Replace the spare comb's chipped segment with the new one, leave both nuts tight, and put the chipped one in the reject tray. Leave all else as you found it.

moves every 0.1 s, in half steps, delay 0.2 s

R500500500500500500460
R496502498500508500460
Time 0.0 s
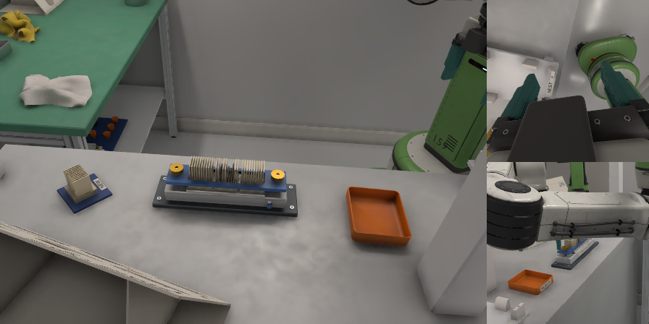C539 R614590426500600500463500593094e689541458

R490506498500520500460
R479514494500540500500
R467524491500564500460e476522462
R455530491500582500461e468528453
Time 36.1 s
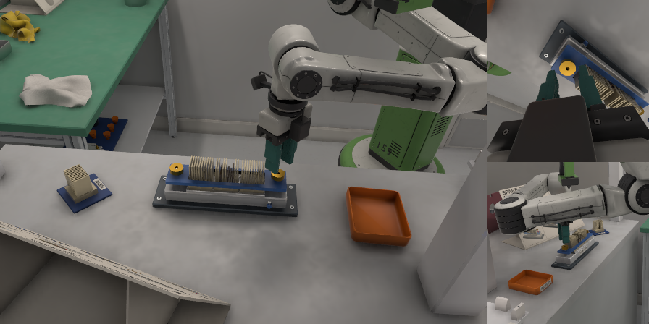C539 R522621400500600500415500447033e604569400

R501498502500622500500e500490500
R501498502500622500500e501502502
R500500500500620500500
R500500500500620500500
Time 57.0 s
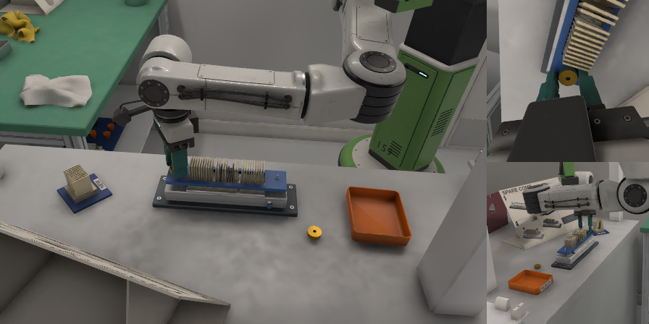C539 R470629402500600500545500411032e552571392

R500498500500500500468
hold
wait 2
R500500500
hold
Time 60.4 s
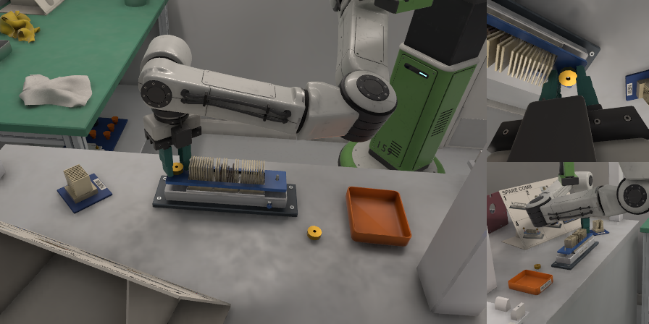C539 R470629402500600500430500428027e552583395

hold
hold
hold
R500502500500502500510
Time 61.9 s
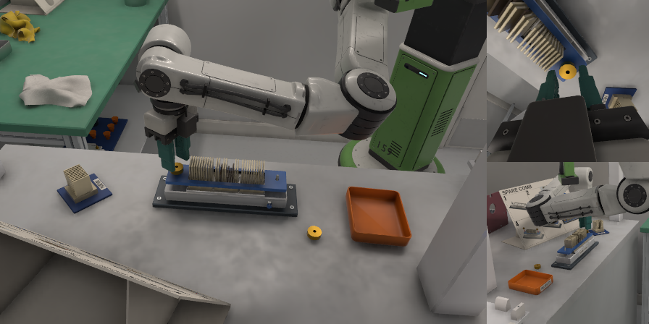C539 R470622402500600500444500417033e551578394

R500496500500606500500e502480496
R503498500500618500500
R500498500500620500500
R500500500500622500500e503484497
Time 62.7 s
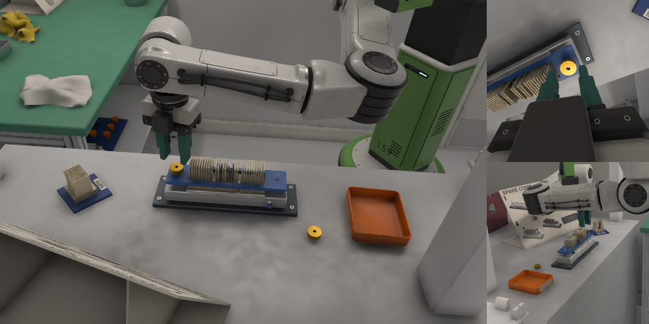C539 R470621402500600500414500551033e552571392

R500498500500622500500e499486498
R500500500500620500500
R500500500500620500500
R501500502500620500500
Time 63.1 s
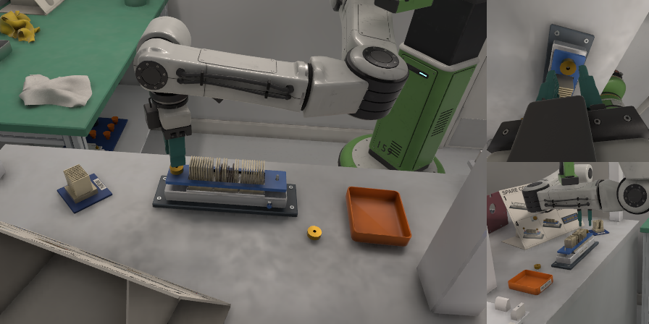C539 R470621402500600500484500599033e552569392

R501500502500622500500
R500498500500622500500
R500498500500620500500
R500500500500620500500
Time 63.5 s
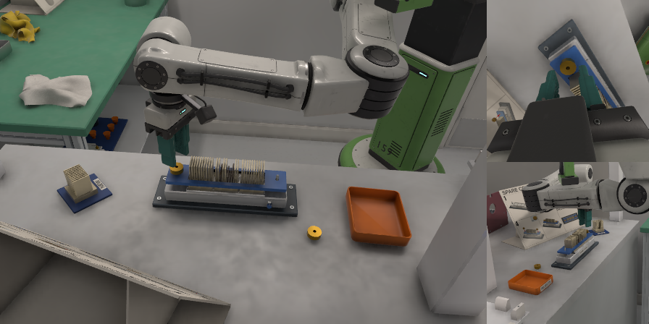C539 R470621402500600500565500576033e552569392

R500500500500620500500
R500500500500622500500
R500498500501622502500
R500498500501620502500
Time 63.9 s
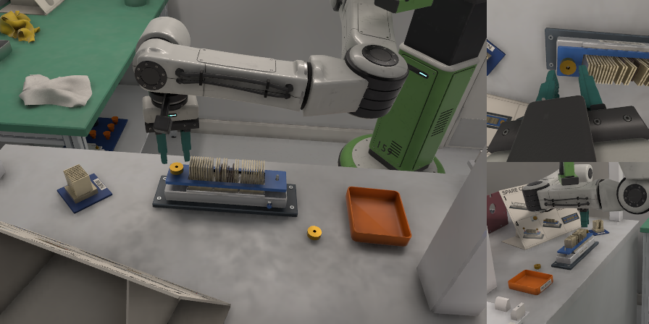C539 R470621402501600500599499488033e552569392

R500500500500620500500e503506500
R501500502500622500500
R500510503500596500500
R500526500500548500500e503504500
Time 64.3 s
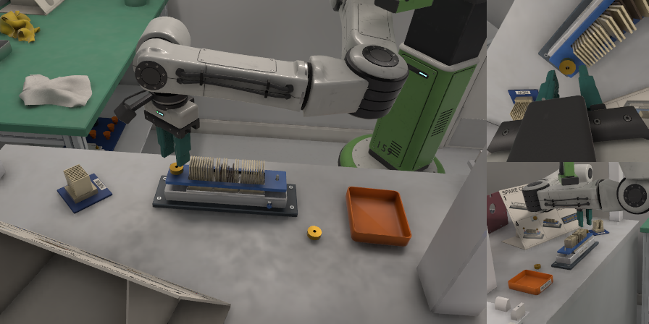C539 R470621402500600500556500417033e552569392

R500536500e503506500
R502534499e503506500
R500524500
R500512500
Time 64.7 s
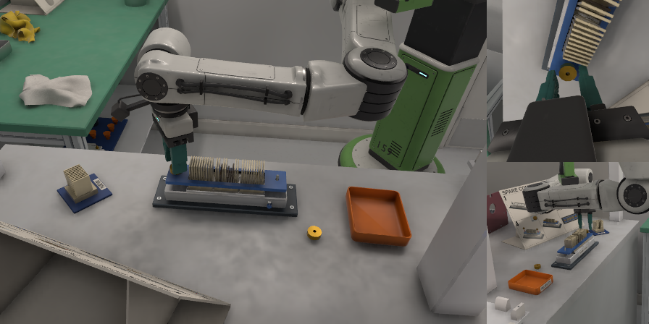C539 R470628402501600500546500411033e552570392

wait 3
R501498502500500500467
hold
R500498500
hold
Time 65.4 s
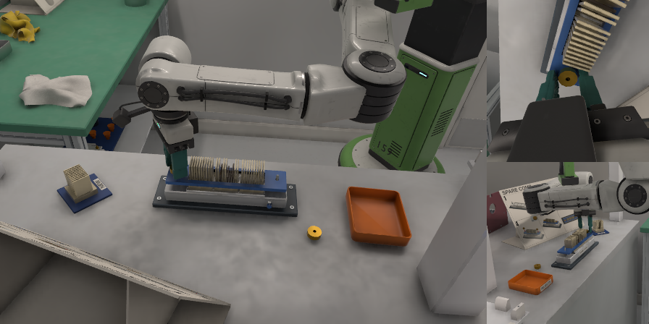C539 R470629402501600500546500411033e552571392

hold
hold
R500500500498476501500
R500500500498434501500
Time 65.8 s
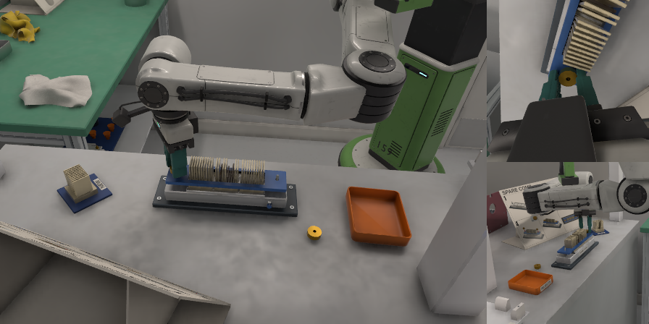C539 R470629402501600500546500411027e552571392

R500500500500402500500
R500500500500390500500e501510502
R500500500500388500500
R500500500500388500500
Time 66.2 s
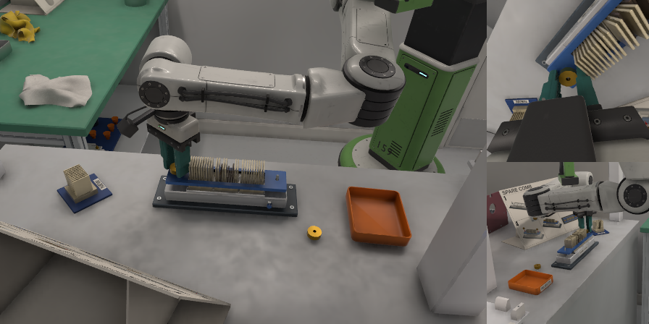C539 R470629402500600500593500462027e552574392

R500500500500388500500e501510502
R500500500500388500500
R500500500500388500500
R500500500500388500500
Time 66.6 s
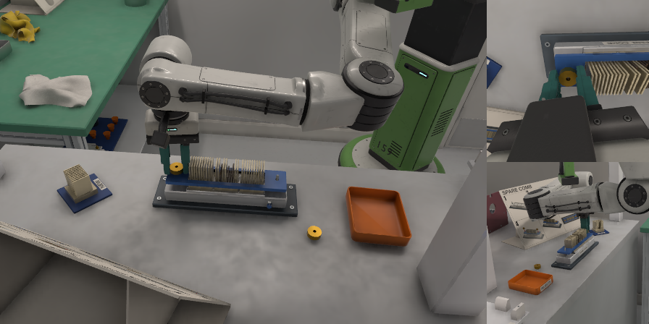C539 R470629402500600500595500531027e552576393

R500500500500390500500e500514503
R500500500500390500500
R500500500500388500500
R500500500500388500500e497518505
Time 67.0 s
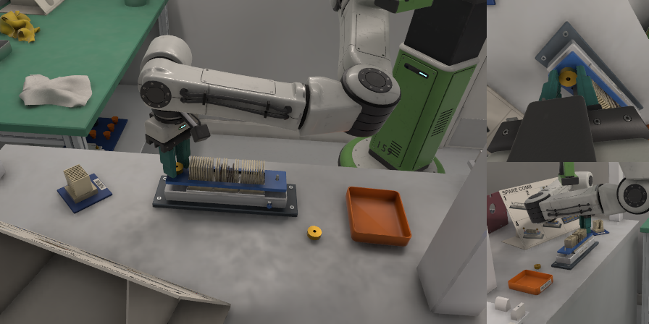C539 R470629402500600500544500590027e552579394

R500500500500388500500
R500500500500388500500e497498500
R500500500500388500500e500490497
R500500500500388500500
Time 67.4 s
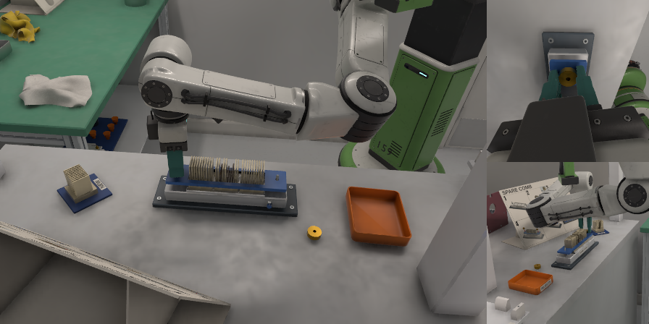C539 R470629402500600500465500594027e552582394

R500500500500388500500e497510503
R500500500500388500500e500492497
R500500500500388500500e500490497
R500500500500388500500
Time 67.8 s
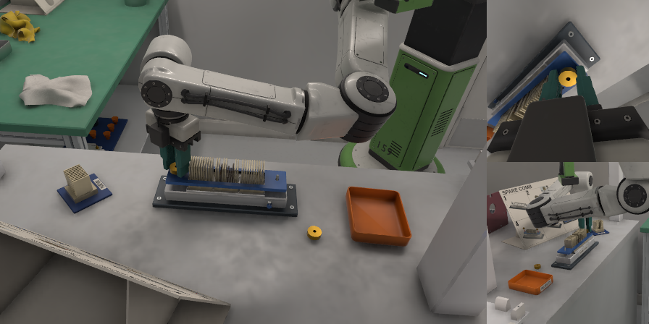C539 R470629402500600500408500539027e552582394

R500500500500390500500e501506502
R500500500500390500500e499492498
R500500500500388500500e502496499
R500500500500388500500
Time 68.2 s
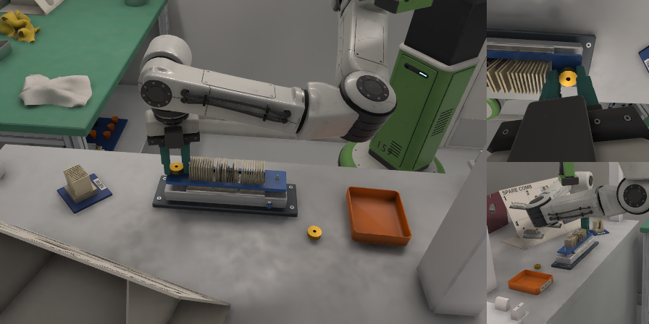C539 R470629402500600500412500452027e552582394

R500500500500412500500
R500500500500454500500
hold
hold
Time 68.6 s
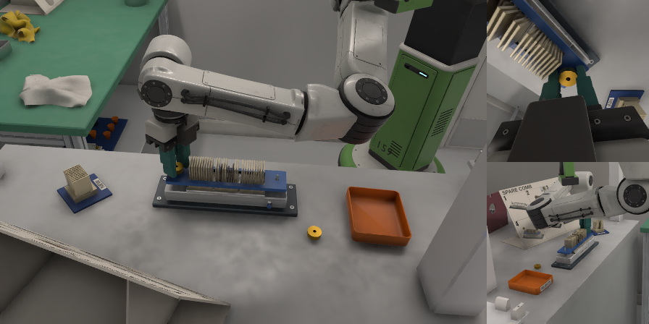C539 R470629402500600500446500416027e551584395

hold
R500500500500500500510
R500500500500500500506
hold
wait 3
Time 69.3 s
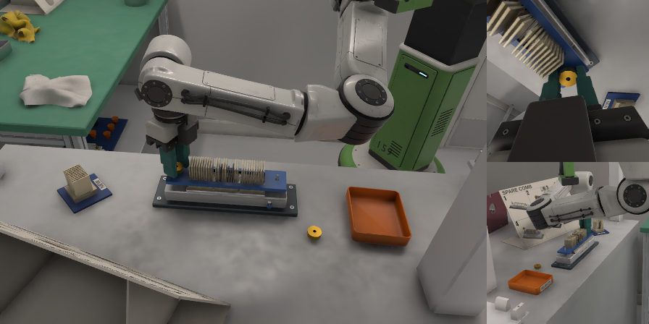C539 R470629402500600500446500416033e551584395

R500490500
R500472500e496480495
R500462500e498466491
R500464500e504456489
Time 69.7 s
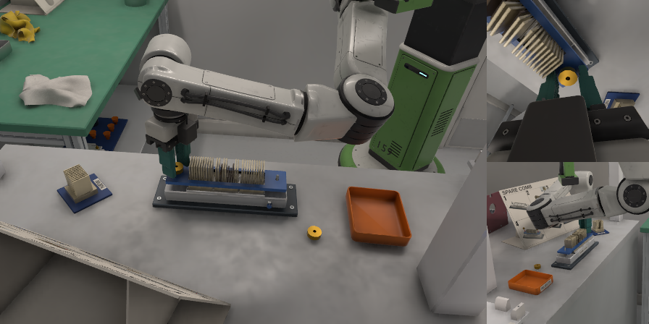C539 R470626402500600500446500416033e551583395

R500474500500526500500e502458490
R500486500500574500500e505470493
R500496500500608500500e500484497
R501500502502618499500
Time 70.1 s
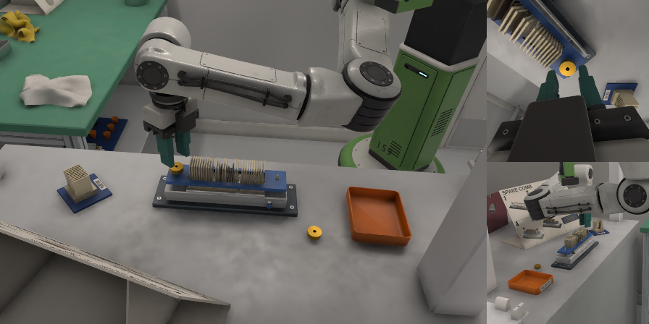C539 R470621402500600500428500431033e551575393

R501500502500620500500e503486497
R500500500500622500500
R500498500500622500500e503486497
R498500501500620500500
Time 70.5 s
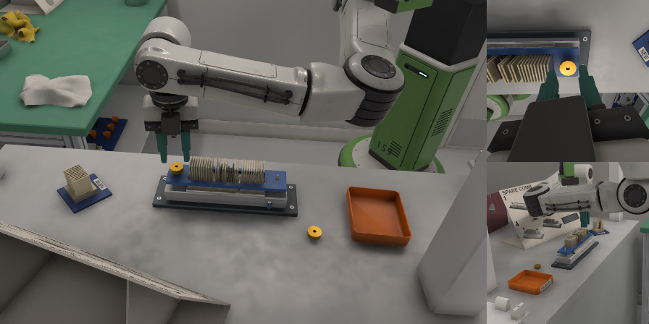C539 R470621402500600500400500510033e552572392

R500500500500620500500e503484497
R500500500500620500500
R500498500500622500500
R500498500500622500500
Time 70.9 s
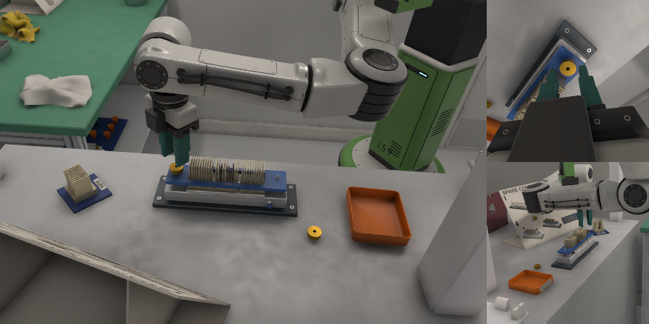C539 R470621402500600500443500582033e552569392

R500498500500620500500
R500500500500620500500
R500500500500622500500
R501500502500622500500
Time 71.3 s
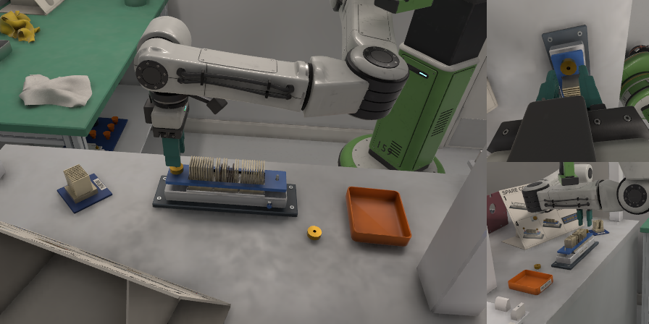C539 R470621402500600500526500596033e552569392

R501500502500620500500
R500500500500620500500
R500498500500620500500
R500498500498622501500
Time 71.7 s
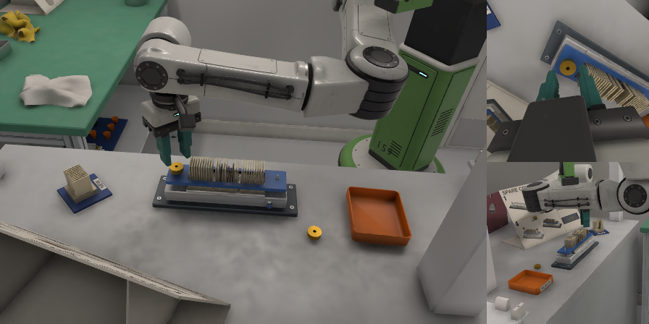C539 R470621402500600500591500542033e552569392

R500500500498622501500
R500500500500620500500
R500498500500620500500
R500498500500620500500
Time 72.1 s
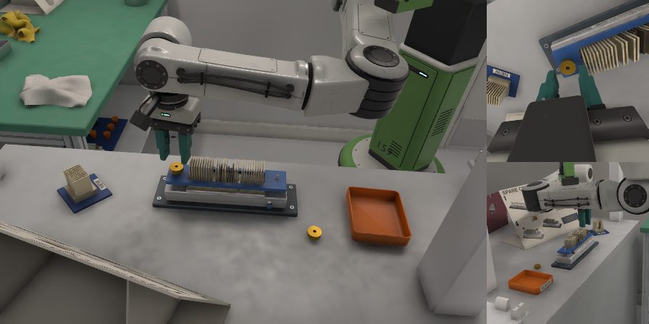C539 R470621402500600500590500457033e552569392

R501510502500594500500
R501528502500548500500
R500538500500514500500e503506500
R500534500
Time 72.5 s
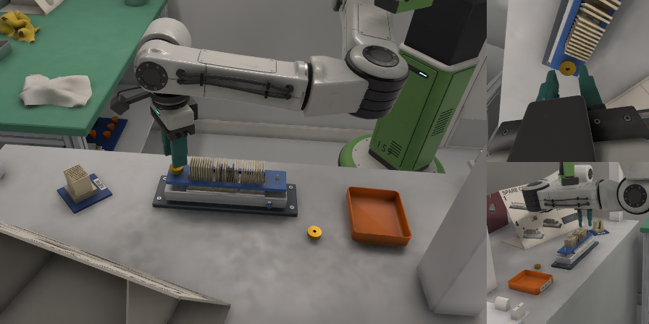C539 R470625402500600500546500411033e552570392

R500522500
hold
R500502500
hold
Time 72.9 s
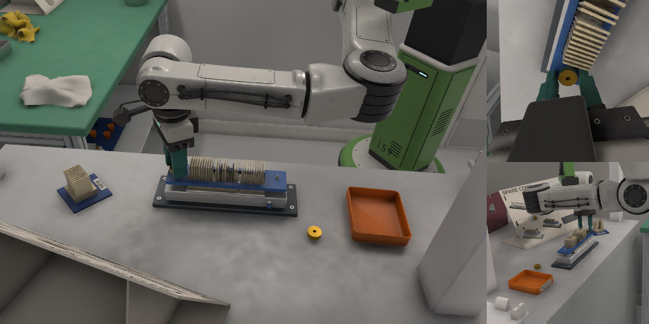C539 R470629402500600500546500411033e552571392

hold
R500500500500500500467
hold
hold
R501498502
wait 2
R500498500500476500500
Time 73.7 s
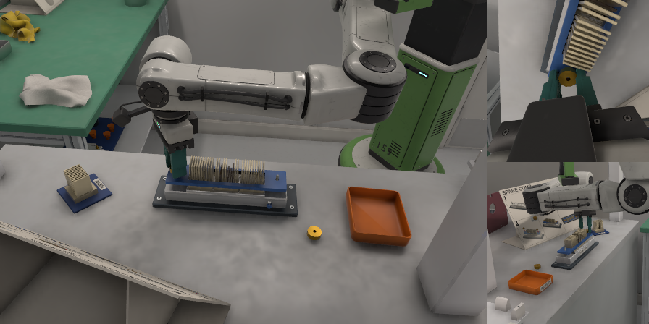C539 R470629402500600500546500411025e552571392

R500498500500434500500
R500498500500402500500e501510502
R501498502500390500500
R501498502500388500500e501508502
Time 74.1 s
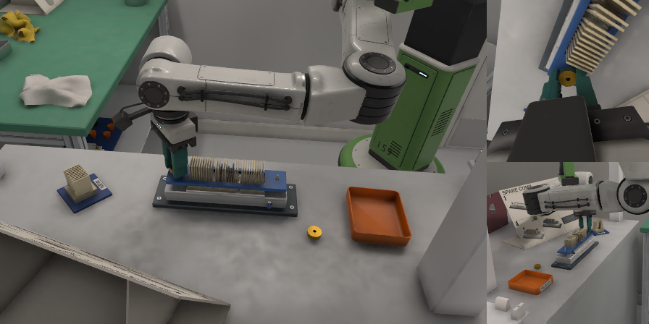C539 R470629402500600500577500436025e552573392

R501498502500388500500
R500498500500388500500
R500498500500388500500e497514503
R500498500500388500500
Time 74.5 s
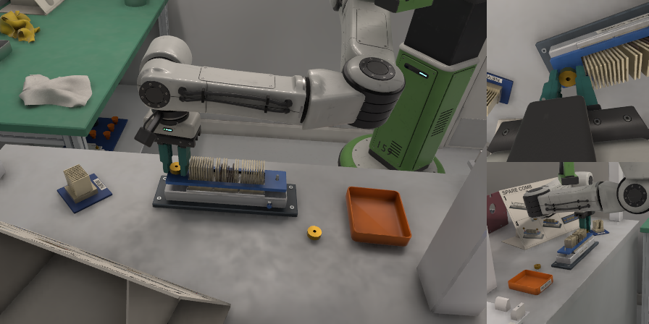C539 R470629402500600500600500502025e552575393

R498498501500388500500e500514503
R498498501500390500500
R498498501500390500500e495514504
R498498501500388500500
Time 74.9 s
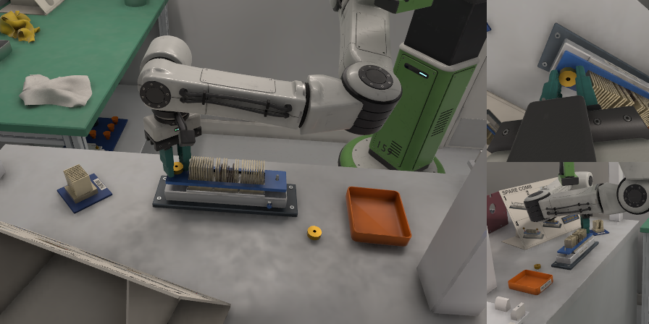C539 R470629402500600500560500580025e552579394

R498498501500388500500e498516504
R499500498500388500500
R499500498500388500500e498504501
R499500498500388500500e500490497
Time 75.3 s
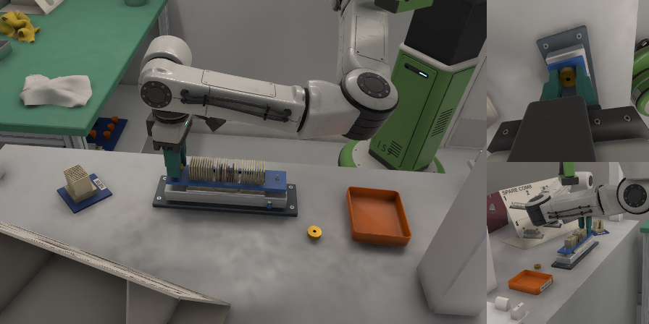C539 R471629402500600500484500599025e552582394

R499500498500388500500
R499500498500388500500e497510503
R499500498500388500500e498502501
R499500498500388500500e500490497
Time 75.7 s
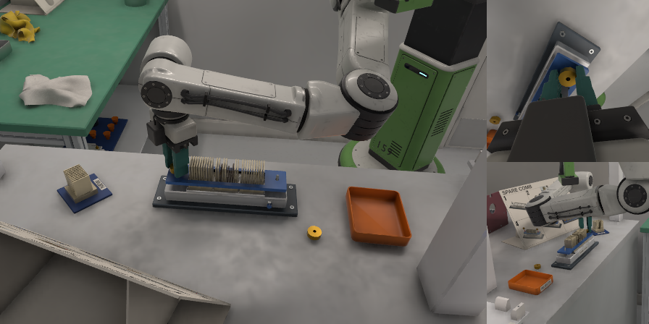C539 R470629402500600500424500565025e552583395

R499500498500388500500
R499500498500388500500e497508503
R499500498500388500500e503490497
R500500497500388500500
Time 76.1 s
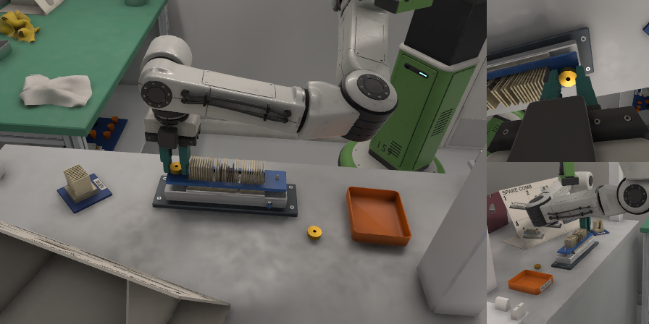C539 R470629402500600500402500480025e552583395

R500500497500388500500e498504501
R502500499500412500500
R502500499500456500500
hold
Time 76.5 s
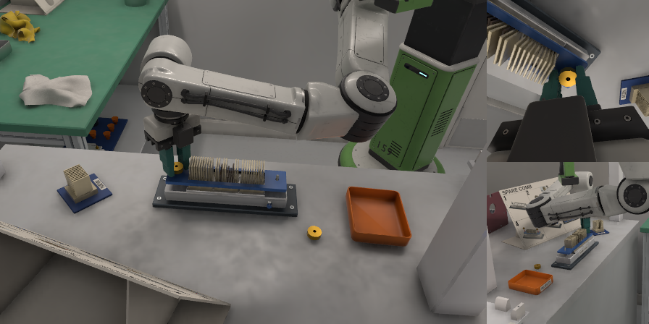C539 R470629402500600500437500422025e552583395

hold
R502500499502500499510
R502500499500500500507
R502500499500500500500
hold
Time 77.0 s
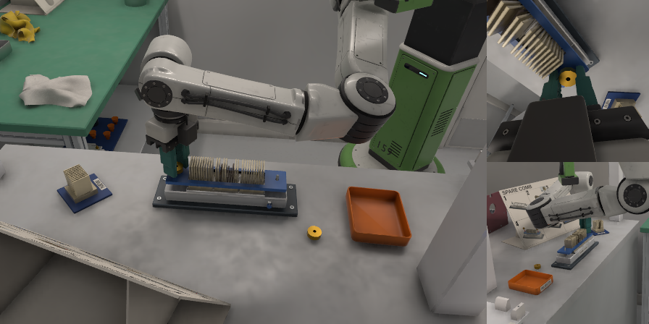C539 R470629402500600500446500416025e552583395

R498496501
R498482501
R500466500
R503462500
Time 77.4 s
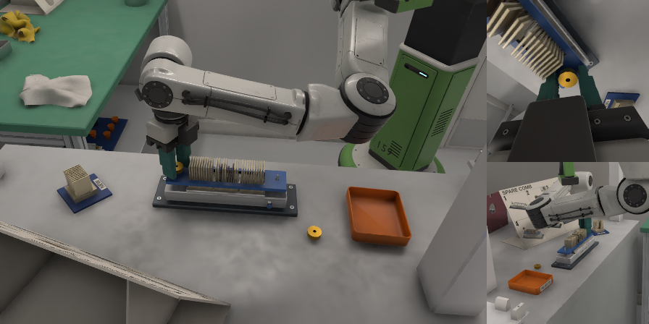C539 R470628402500600500446500416032e551583395

R500466500500508500500e502460490
R500480500500548500500e501448489
R502492499500592500500e504460492
R500500500500616500500e500484497
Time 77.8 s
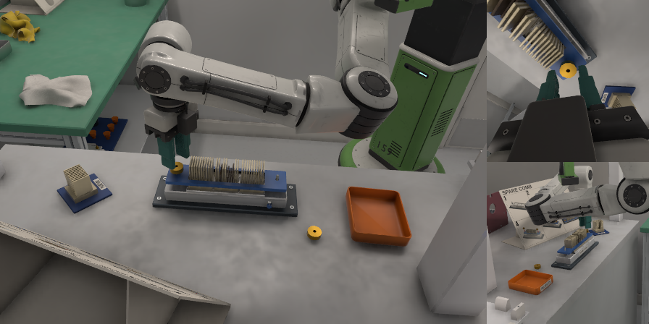C539 R470621402499600500441500419032e551575393

R500500500500620500500
R501500502500622500500e503486497
R501498502500622500500
R500498500500620500500
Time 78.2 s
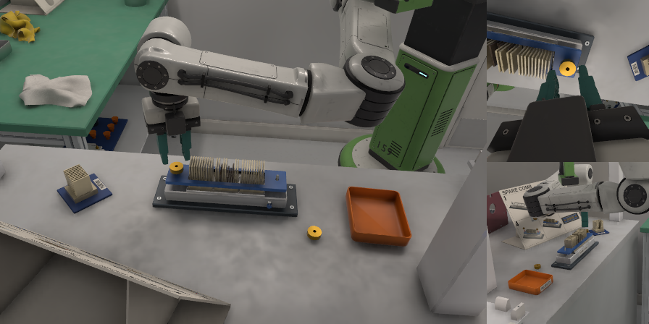C539 R470621402500600500400500499032e552572392

R498500501500620500500e499488498
R500500500500620500500
R500498500500622500500e499486498
R500500500500622500500
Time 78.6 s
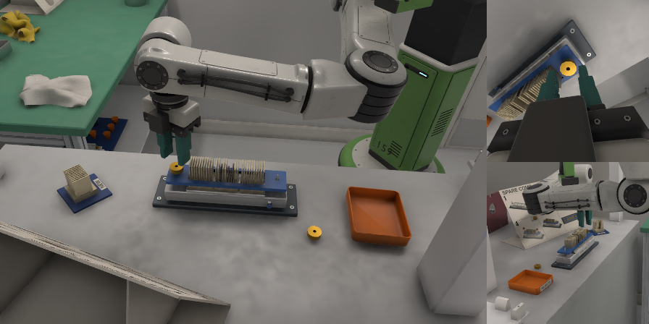C539 R470621402500600500427500568032e552570392

R500500500500620500500
R501500502500620500500
R500498500500620500500
R500498500500622500500
